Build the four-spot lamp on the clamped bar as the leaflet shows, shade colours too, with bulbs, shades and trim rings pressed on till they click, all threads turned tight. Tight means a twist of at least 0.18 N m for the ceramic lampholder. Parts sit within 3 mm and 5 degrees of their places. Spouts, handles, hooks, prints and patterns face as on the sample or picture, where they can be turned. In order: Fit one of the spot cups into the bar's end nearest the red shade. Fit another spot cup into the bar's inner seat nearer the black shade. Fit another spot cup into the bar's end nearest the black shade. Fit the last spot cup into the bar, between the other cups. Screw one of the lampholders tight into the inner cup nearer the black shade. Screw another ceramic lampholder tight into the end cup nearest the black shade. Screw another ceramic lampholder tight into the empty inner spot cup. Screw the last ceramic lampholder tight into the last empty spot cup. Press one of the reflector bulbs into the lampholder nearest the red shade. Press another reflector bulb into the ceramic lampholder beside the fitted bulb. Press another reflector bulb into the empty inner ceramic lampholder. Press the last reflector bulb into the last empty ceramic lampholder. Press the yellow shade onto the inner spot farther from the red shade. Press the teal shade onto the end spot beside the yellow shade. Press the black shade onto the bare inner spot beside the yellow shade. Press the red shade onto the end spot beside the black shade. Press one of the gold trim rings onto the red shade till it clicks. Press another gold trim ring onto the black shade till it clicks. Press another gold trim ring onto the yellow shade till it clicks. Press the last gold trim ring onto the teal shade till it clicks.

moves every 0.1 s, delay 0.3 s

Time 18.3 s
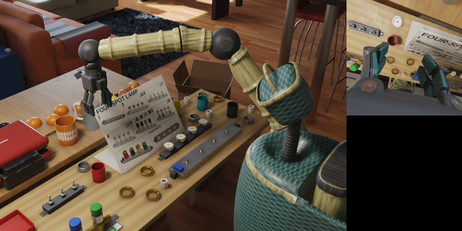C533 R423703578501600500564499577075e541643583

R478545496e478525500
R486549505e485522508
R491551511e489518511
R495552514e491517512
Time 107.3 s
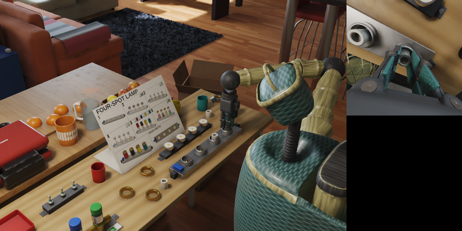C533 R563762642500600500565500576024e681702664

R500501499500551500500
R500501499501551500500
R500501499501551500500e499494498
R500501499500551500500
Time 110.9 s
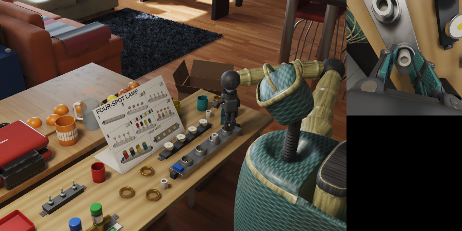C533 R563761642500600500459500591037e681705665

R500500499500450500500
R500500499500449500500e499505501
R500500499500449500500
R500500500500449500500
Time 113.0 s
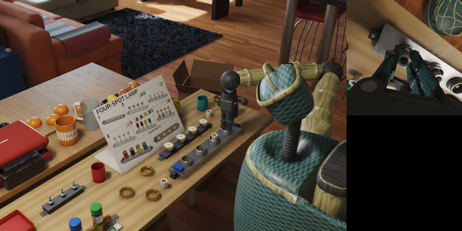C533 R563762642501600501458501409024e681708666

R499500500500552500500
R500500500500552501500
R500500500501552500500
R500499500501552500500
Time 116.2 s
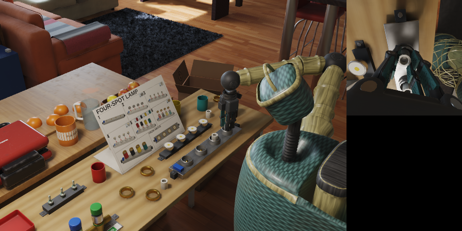C533 R563762642500600500546500411025e681696662

R500501500500493500500
R500500500500474500500
R500500499500456500500e500509503
R500500499500449500500
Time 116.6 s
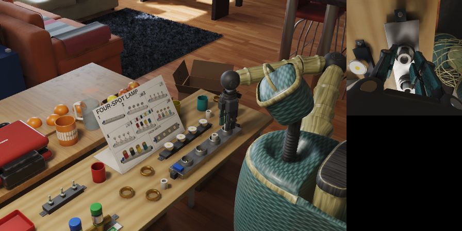C533 R563762642500600500550500413037e681696662

R500500500500448500500
R500499500500448499500e499505502
R500499499500448499500
R499500499499448500500
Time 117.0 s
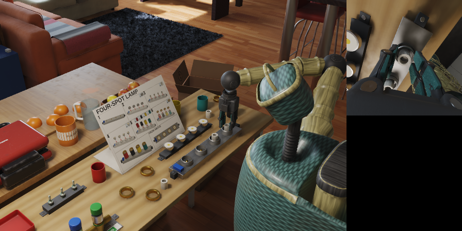C533 R563762642500600500594500467037e682699663

R500500499499448500500
R500500500500448500500e500507502
R500499500500448500500
R500500499500447500500
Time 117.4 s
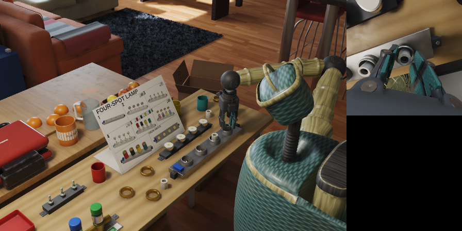C533 R563762642500600500590500543037e681701663

R500500499500448500500e499506502
R499499499500448500500
R499500500500448500500
R500500500500448500500
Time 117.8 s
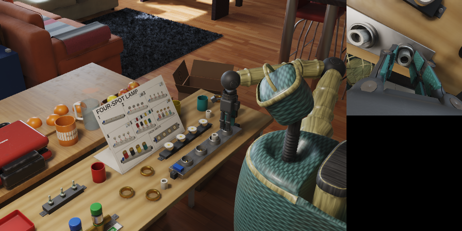C533 R563762641500600500533500594037e682703664

R500499499500448499500
R500499499500448499500e499504502
R499500500500448500500
R500500500500448500500
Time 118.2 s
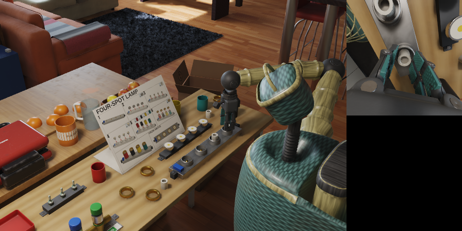C533 R563761642500600500456500590037e681704665

R500500500500448500500
R499500499499448500500e500506502
R500500499499448500500
R500500500500448500500
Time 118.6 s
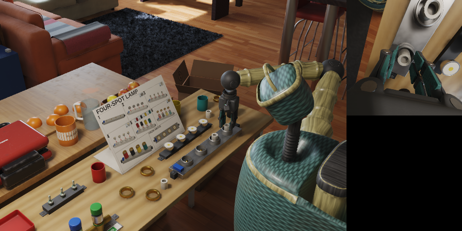C533 R563762642500600501406500533037e681706665

R500499500500448500500
R499499499500448500500
R499500499500448500500e500504501
R500500500500450500463
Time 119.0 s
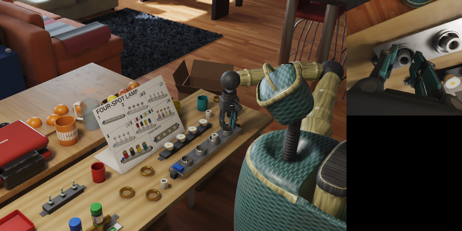C533 R563762642500600500410500457037e681707666

R500500500500467500500
R500501499500488500500
R500501499
hold
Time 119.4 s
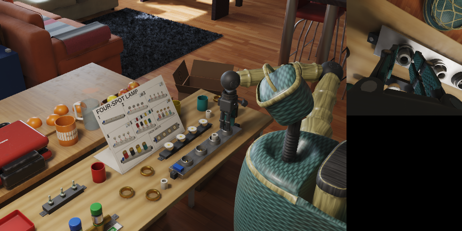C533 R563762642500600500456500410025e681709666

hold
R500501499500522500500
R500501499500544500500
R500501499500552500500e500499500
R500501499500553500500
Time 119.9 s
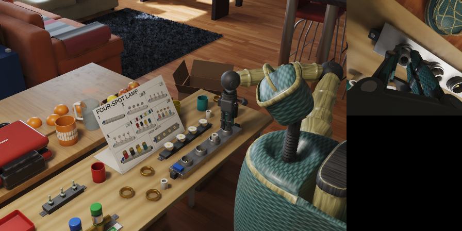C533 R563762642500600501454500411024e681708666

R500501499500554500500
R500501499500554500500
R500501499500553500500e500498499
R500501499500553500500
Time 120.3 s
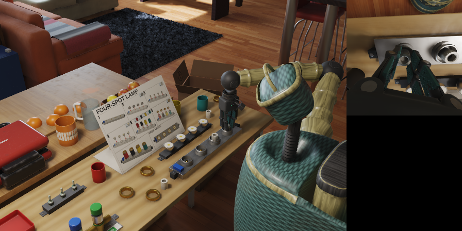C533 R563762642500600500406500467024e681707665

R500501499501553500500
R500501499501553500500e499499500
R499501499500553500500
R499501499500553500500
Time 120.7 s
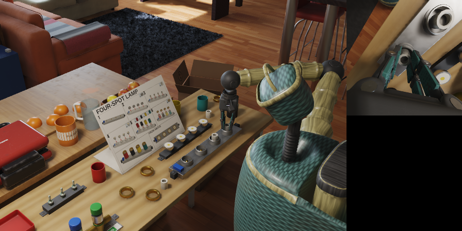C533 R563762642500600500410500544024e681706665

R499501499501553500500
R500501499501553500500
R500500499501553500500e500498499
R499500499501553500500
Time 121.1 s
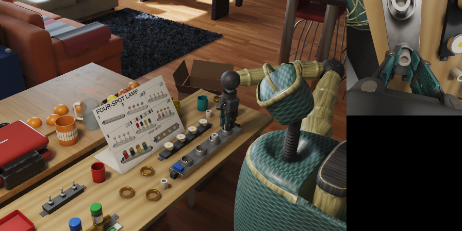C533 R563762642500600500468500595024e681704665

R499500499501553500500
R499500499501552500500
R499500499501552500500e500496499
R500500499501553500500
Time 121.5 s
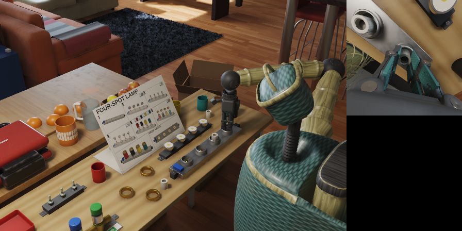C533 R563762642500600500544500590024e681703664

R500500499501553500500
R500500499501552499500e499494499
R499500499501552499500
R499500499501552499500
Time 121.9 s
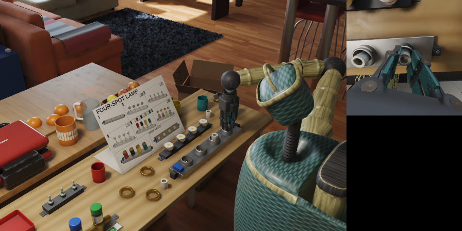C533 R563762642500600500595500532024e682701663

R500500500501553499500e499494499
R500500499500553500500
R500500499500551500500
R500500499500536500500
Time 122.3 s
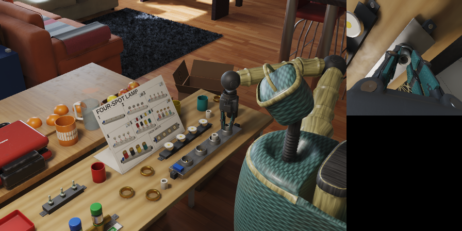C533 R563762642500600500590500456024e682699663

R500500499500516500500
hold
hold
R500500499500500500513
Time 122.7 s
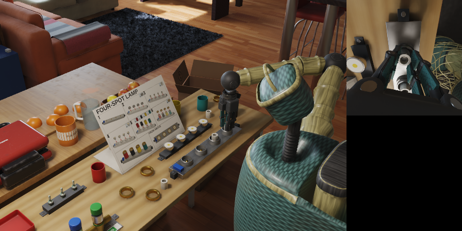C533 R563762642500600500547500412024e682696662

hold
hold
hold
R499500500500493500500
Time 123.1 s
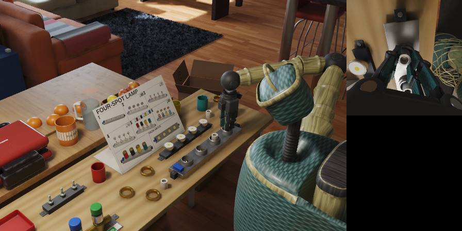C533 R563762642500600500546500411029e682696662

R499499500500474500500e499504502
R500499500500456499500
R500500500500449500500e500508503
R500500499500449500500
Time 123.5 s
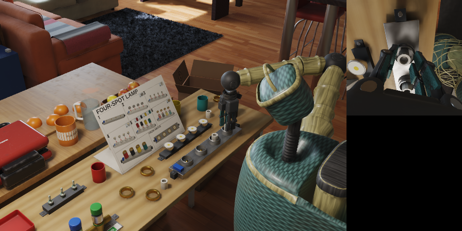C533 R563762642500600500560500420037e681697662

R500500499500449500500
R500500499500448500500e499505501
R500500499500448500500
R500499500500449500500e499507502
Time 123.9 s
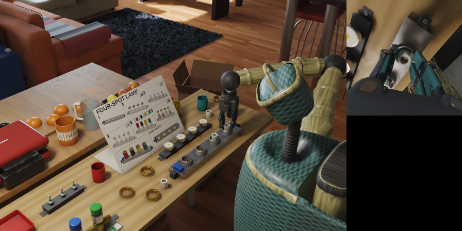C533 R563762642500600500597500475037e681699663

R499499500500448499500
R499500500500448499500
R500500499500448500500e500506501
R500500499499449500500
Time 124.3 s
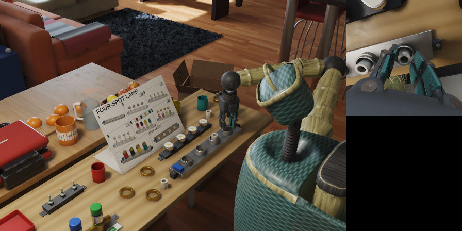C533 R563762642500600500587500550037e681702664

R500500500499449500500
R499500500500448500500e500506502
R500499499500448500500
R500499499500448500500
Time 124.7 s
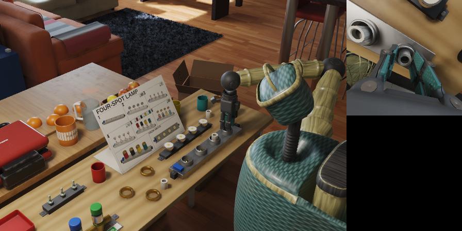C533 R563762642500600500527500596037e681703664

R500500500500449500500
R500500500500449500500
R499499500500449500500e499505502
R499499499500448500500
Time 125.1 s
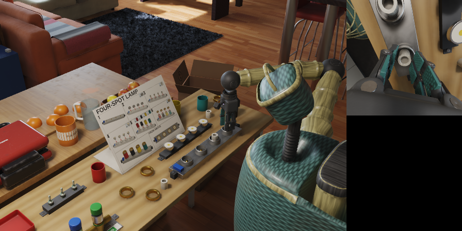C533 R563762642500600500451500587037e681705665

R500501499500448500500
R500500499500448500500
R500500499500449500500
R500500500500449500500e499506501
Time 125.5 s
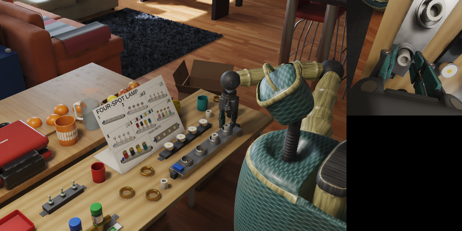C533 R563762642500600500404500528037e681707665

R500500500500448499500
R500499500500449500500
R499499499499449500500
R500500499499448500500
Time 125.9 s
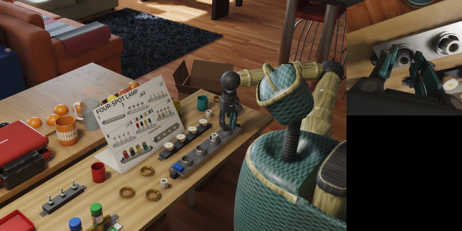C533 R563762642500600500412500453037e681708666

R500500500500448500500e499505501
R500500500500455500463
R500500499500474500500
R499501499500492500500
